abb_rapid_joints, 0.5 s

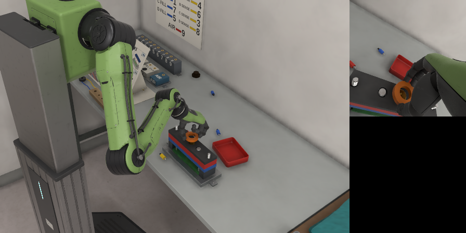R joints -31 31 136 -75 48, 314 -278 141, -1 1 -100, 91 -42 -1, 43, tips 15 18 124, 24 76 125, 6 76 125, -10 42 56. Torso joints 835. Base. Camera -576 -999 1085, 59 54 -60, 68 -73 2
MoveAbsJ [-30.7,30.8,136.2,-75.1,48.1], vmax, fine, tool0;
g_MoveTo 43.0;
Set_thumb [14.8,18.2,124.2];
Set_index [24.0,76.4,125.3];
Set_middle [5.9,76.0,125.0];
Set_ring [-9.9,42.2,56.2];
Set_torso [835.1];
Set_base [0.0,0.0,0.0];

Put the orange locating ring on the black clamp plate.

MoveAbsJ [-30.6,30.2,134.6,-73.4,45.8], vmax, fine, tool0;
g_MoveTo 28.5;
Set_thumb [16.1,37.5,120.2];
Set_index [22.6,64.6,123.4];
Set_middle [6.3,66.2,122.9];
Set_ring [-9.9,41.8,57.0];
Set_base [0.1,0.0,0.0];
